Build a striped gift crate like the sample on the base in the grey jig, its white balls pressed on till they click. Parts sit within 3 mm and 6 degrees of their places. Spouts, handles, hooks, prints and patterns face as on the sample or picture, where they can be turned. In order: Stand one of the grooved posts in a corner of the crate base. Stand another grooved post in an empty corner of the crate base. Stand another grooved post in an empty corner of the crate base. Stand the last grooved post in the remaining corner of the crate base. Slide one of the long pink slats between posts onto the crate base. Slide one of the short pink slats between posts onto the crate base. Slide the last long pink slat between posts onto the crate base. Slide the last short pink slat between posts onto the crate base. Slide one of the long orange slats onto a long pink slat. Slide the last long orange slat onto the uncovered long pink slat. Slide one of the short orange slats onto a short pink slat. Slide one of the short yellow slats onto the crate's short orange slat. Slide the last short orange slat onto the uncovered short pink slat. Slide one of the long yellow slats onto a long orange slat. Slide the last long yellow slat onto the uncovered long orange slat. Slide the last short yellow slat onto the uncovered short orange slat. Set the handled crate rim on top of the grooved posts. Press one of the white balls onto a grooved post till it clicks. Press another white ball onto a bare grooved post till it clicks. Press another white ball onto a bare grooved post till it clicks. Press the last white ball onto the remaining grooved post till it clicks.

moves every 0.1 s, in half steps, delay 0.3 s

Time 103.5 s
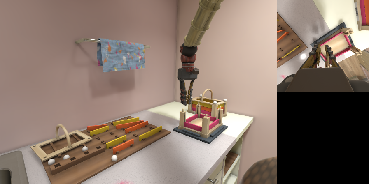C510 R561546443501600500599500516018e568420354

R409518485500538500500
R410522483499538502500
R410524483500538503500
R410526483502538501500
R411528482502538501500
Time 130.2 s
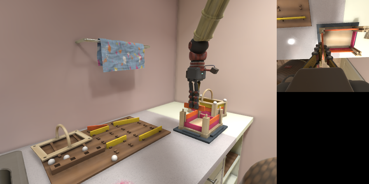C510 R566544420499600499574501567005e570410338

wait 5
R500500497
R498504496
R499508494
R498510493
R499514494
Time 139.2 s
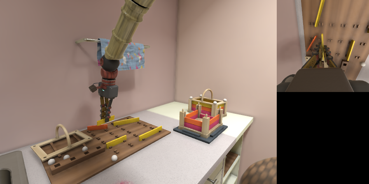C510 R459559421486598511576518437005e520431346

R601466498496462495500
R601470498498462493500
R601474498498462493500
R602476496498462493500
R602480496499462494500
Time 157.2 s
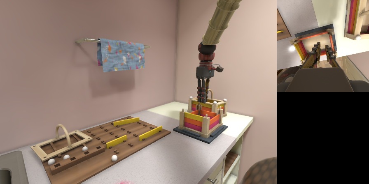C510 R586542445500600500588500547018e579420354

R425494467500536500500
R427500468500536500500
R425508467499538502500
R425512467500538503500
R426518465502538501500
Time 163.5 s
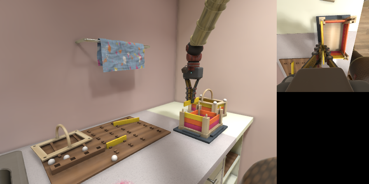C510 R571544445499600500567501426005e573421355

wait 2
R501502496500502500500
R499510494
R499518494
R498520496501500498500
R500520497
R501518496
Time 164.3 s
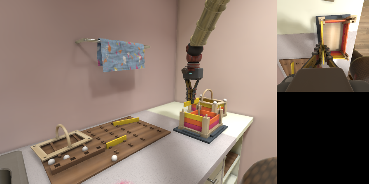C510 R571545445499600500567501425005e573421355

R501512496
hold
hold
hold
R500500497
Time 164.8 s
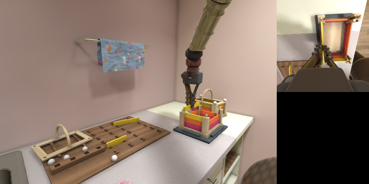C510 R571551445499600500567500425005e572424357

R500508497
R500514497
R500518497
R500516497500500500512
R498512496
R498504496
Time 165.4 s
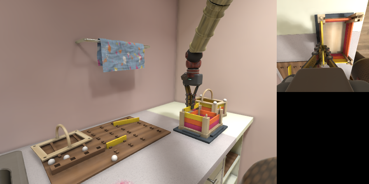C510 R571554445499600500567500425005e572425358

R501500496
hold
hold
hold
R498488496
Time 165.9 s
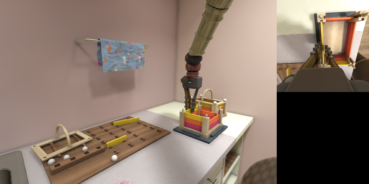C510 R571557445499600500567500425017e572426359

R498474496
R494454498
R487436498502502501500
R466432499502504501500
R436440502503506502500
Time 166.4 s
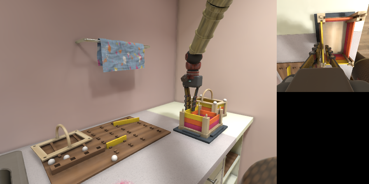C510 R571554445499600500567500425018e572425358

R409458505505506504500
R394478506505508504500
R388496504505510504500
R388508504506510505500
R390520503506508505500
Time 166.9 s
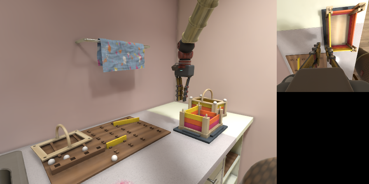C510 R558541446498600502564503423018e567419353

R390526503508508506500
R390530503507510508500
R392534505505510506500
R395540504506508505500
R396542505508508503500
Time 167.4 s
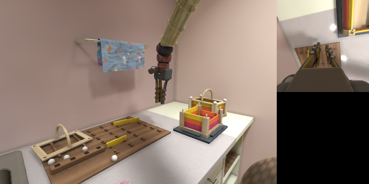C510 R526545448495600508556510418018e554422354

R398544504508508506500
R398546504508508506500
R403546503506508505500
R413542503508508503500
R433532503505506504500
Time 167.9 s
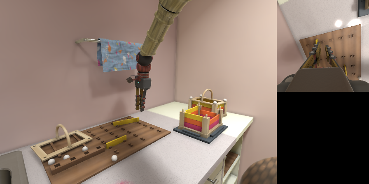C510 R498557450492599514549516414018e541431358

R456520499505504504500
R477510501
R490504497
R498500499
R500498500
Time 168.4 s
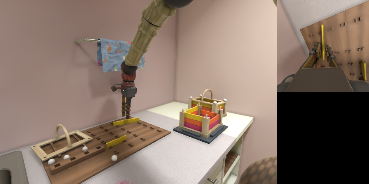C510 R480566451492598518544520412018e529441360

hold
hold
hold
R502498497
R502506497500502500500
R501518498
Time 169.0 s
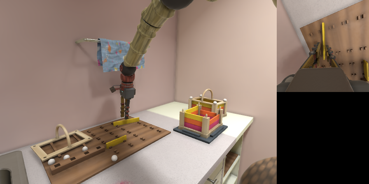C510 R479567451491598519544521412018e528442360

R501530498
R501530498500500500482
R502524497
R501510498
hold
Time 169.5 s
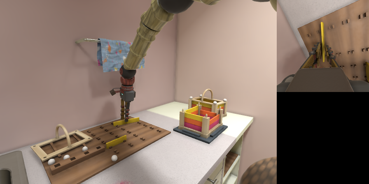C510 R479572451491598518543520412018e528445361

hold
hold
hold
hold
hold
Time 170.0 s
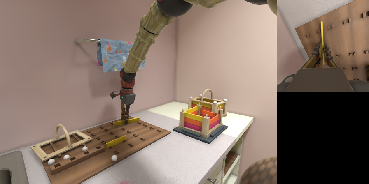C510 R479575451491598519543520412006e527447362

R502490497
R502476497
R508456496
R519438494499498502500
R542430487497496500500
R566428482496496499500
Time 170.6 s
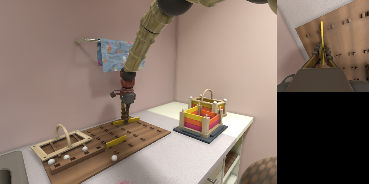C510 R479574451491598519543521412005e527445362

R584434478495494496500
R595442476495494496500
R599450474495492496500
R602456473492492497500
R602462473492492497500
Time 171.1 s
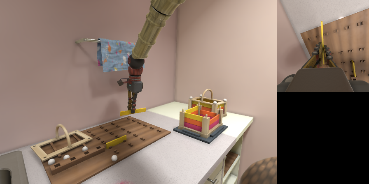C510 R491557447491598517546519413005e536432356

R605466473494492495500
R606470471495492496500
R606472471495494496500
R607476470494492495500
R609480471494492495500
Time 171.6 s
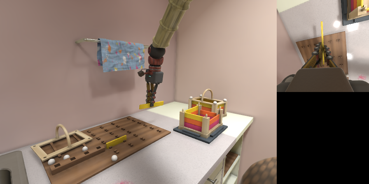C510 R518547441491599512552514416005e551420349

R609486471494492495500
R607490470495492494500
R607492470495492494500
R608496468495492494500
R610500469495492496500
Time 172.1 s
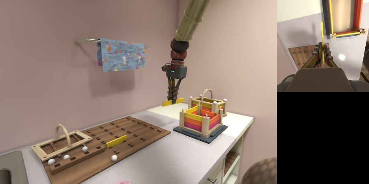C510 R546541434493600507558510419005e563413343

R609504471495492496500
R600508472496492495500
R589510474496494495500
R568510478496494495500
R545506486
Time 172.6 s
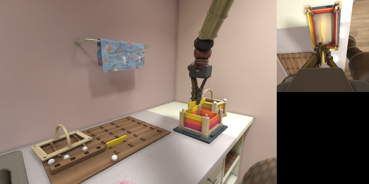C510 R574541427495600502564505424005e575410340

R524504491
R512500494
R506498495
hold
hold
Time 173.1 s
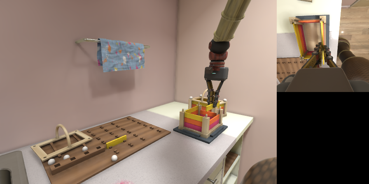C510 R590544423498600500567502426005e581411340

hold
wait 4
R500500497
R501508498498498499500
R501516498
R500522500
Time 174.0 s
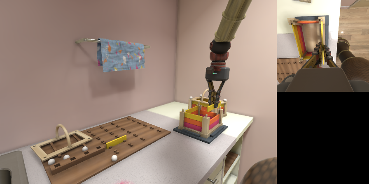C510 R591544422498600500567501426005e581411340

R500520497
R500516497
R501510496
hold
hold
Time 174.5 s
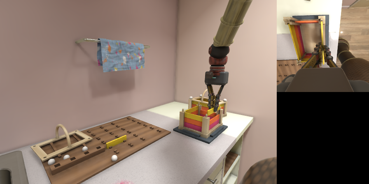C510 R591550423499600499568500427005e581414343

R500498497501500498500
hold
hold
R500500497
R500506497
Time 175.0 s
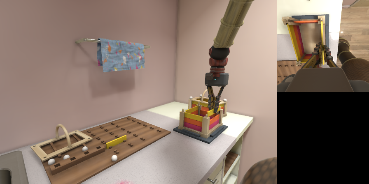C510 R591551423499600499568500426005e582414344

R500514497
R500518497
R500516497500500500512
R498512496
R498506496
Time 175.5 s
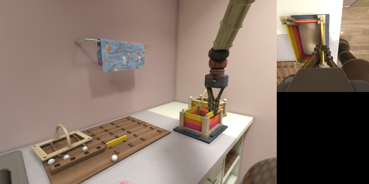C510 R591554423499600499568500427005e582415345

hold
hold
hold
hold
hold
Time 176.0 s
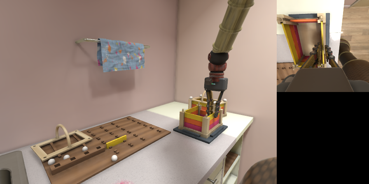C510 R591557423499600499568500427017e582417346

hold
R501488496
R501472496
R495452496
R485436494
R461432489
R433438483
R408456477
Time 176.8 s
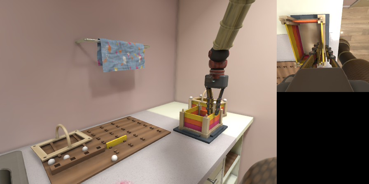C510 R591553423499600499568500427018e581414344

R393474473500500500500
R389490472
R387502471
R389510472
R388516469
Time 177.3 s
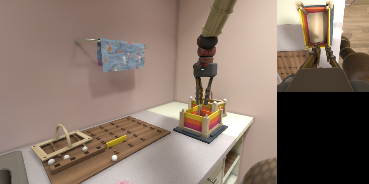C510 R572539418500600500568500427018e573407335

R387520471
R389522472
R389526472
R390530471
R391532472
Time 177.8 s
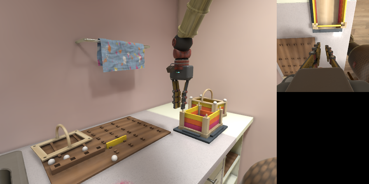C510 R543543411500600500568500427018e561407332

R391534472502500501500
R393536473
R392538475
R395538474
R395540474
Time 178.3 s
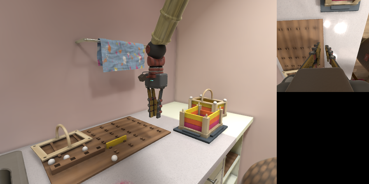C510 R514551405501600500568499426018e547411334

R401538476
R408536477
R426530482
R451520489
R475510494
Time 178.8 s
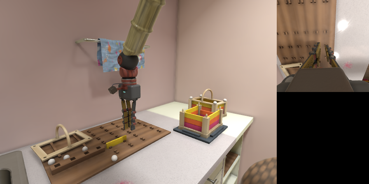C510 R486562398501600500568499426018e531420336

R490502497
R498500499
hold
hold
R501502498
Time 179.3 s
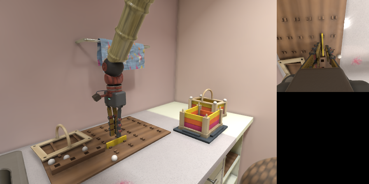C510 R474567395501600500568500426018e523425337

R501508498
R501518498
R502530501
R503534500499500502482
R503526500
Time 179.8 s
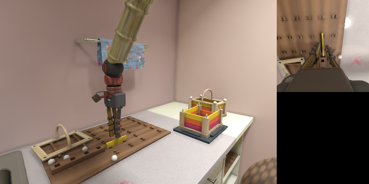C510 R473568395500600500568500426018e523426338

R503510500
R503500500
hold
hold
R503498500
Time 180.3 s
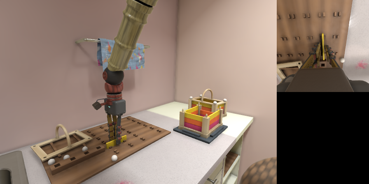C510 R473575395500600500568500426018e521430340

hold
hold
hold
hold
R503490500
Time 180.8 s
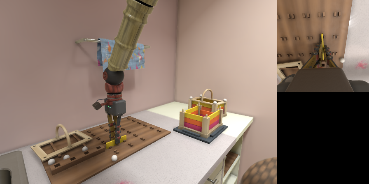C510 R473575395499600500568500426005e521430340

R503476500
R509454502500496500500
R520430507500494500500
R541416515500488500500
R561416525500480500500
R578428533500474500500
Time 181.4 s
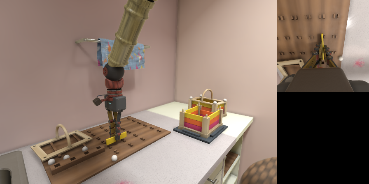C510 R474569395499600500569500428005e522427339

R587442537500470497500
R595452540500468497500
R596460541500466497500
R598466543500466500500
R602472541501466498500
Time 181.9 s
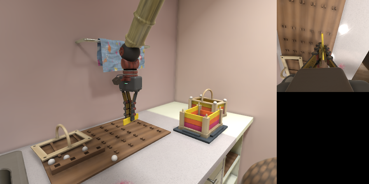C510 R491551403499600500583501444005e535416335

R603476542501466498500
R603480542500464497500
R601484542500464497500
R601488542501464498500
R601490542501464498500
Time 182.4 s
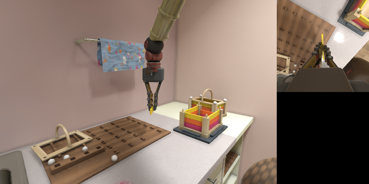C510 R517544414499600500596501472005e549411336

R602492543501464498500
R601494542501464498500
R602496541501464498500
R602498541501464498500
R599498541501464498500
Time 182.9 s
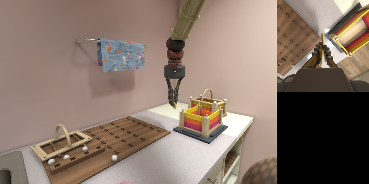C510 R544542426499600500600501505005e560412341

R599500541501464498500
R599500541501464498500
R600502539501466498500
R600504539501466498500
R594504537501466498500
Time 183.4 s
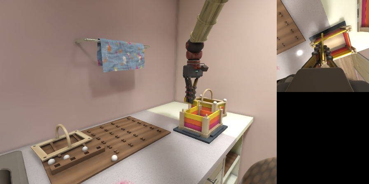C510 R571542438499600499593501537005e571416349

R582504534501470498500
R564502525501476498500
R541500515501484498500
R522498507501492498500
R512496501501496498500
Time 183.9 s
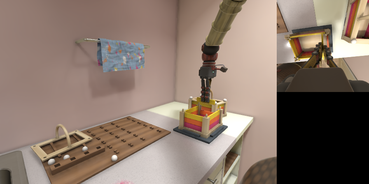C510 R595544449499600499578502562005e583423357

R506498499
hold
hold
hold
hold
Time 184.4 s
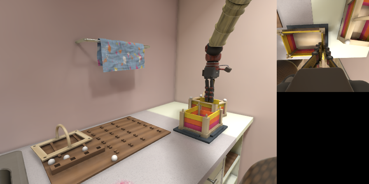C510 R600544451500600499574501567005e586426359

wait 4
R498498496
R499502494
R499506494
R499510494
R499514494
R499516494
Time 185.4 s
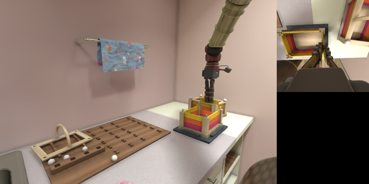C510 R600545451499600499574501567005e586426359

R499516494
R500514497
R500508497
R500502497
hold
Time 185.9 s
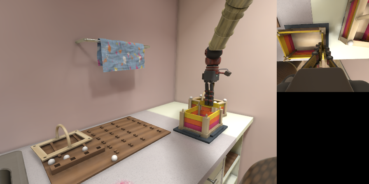C510 R600550450499600499574501567005e586428361

hold
hold
R500498497
R500506497
R498514496
R499520494
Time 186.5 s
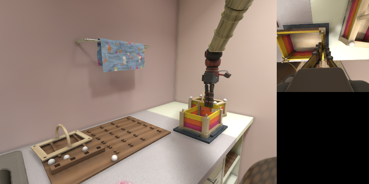C510 R600551450500600499574501567005e586429361

R501518496500498500512
R500512497
R500504497
R500498497503500500500
hold
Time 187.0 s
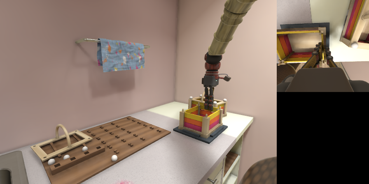C510 R600556450499600499574501568005e586431362

hold
hold
R500498497
hold
hold
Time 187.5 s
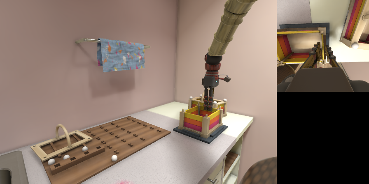C510 R600557450500600500574500568018e586431362

hold
R498488496
R500474497
R496454495
R489438492
R465432487500500500512
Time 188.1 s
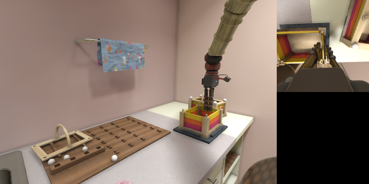C510 R599556450500600500574500568018e586431362

R437438481
R413452473500498500500
R399466468
R393476466499498502500
R392482465499498502500
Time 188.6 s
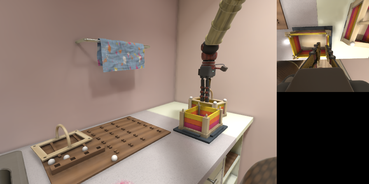C510 R590542447500600500574500568018e582422356

R392488465
R392492465499498502500
R392494465499496502500
R389494465
R389498465500498500500
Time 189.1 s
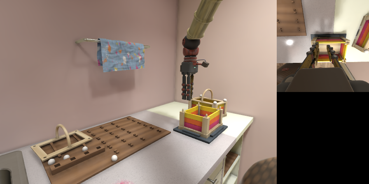C510 R562537439500600500572500569030e570415349

R392500465
R392500465499498502500
R392500465
R392504465500498503500
R392504465
